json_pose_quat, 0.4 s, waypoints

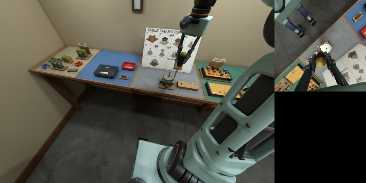R 496 18 241, -2 0 -100, 47 88 -1, 31. Base. Camera -6 152 522, 61 14 -78, 22 -98 0
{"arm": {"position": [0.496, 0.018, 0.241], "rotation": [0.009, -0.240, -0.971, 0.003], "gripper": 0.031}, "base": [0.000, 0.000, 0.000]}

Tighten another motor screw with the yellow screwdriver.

{"arm": {"position": [0.496, 0.018, 0.244], "rotation": [0.009, 0.181, -0.983, 0.011], "gripper": 0.000}}
